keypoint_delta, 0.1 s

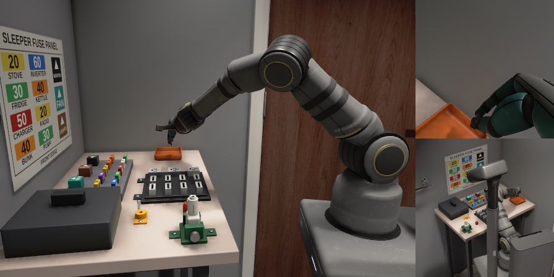R -125 245 956, -28 86 42, -16 -48 86, 0, tips 13 33 105, 14 47 105, 5 38 53. Base. Camera 1188, 0 24 97, 100 -2 0

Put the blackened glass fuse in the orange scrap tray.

R499504504499499501499499501t501509497i502491496m500500500 B500500500
